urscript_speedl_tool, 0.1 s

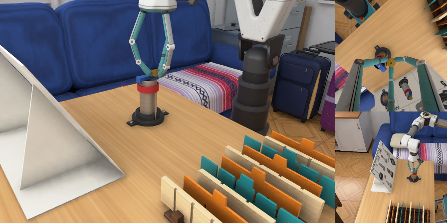R -22 235 702, -1 100 -1, -47 -1 -88, 23, tips 0 -17 199, 15 9 199, -16 10 199. Camera 391, 1 44 90, 100 -2 0

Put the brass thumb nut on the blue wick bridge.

speedl(in_tool([-0.062, -0.069, 0.033, -0.01, 0.00, -0.68]), a=5)
rq_move(243)
set_thumb([0.000, 0.000, 0.000])
set_index([-0.001, 0.000, -0.010])
set_middle([0.000, 0.000, 0.000])
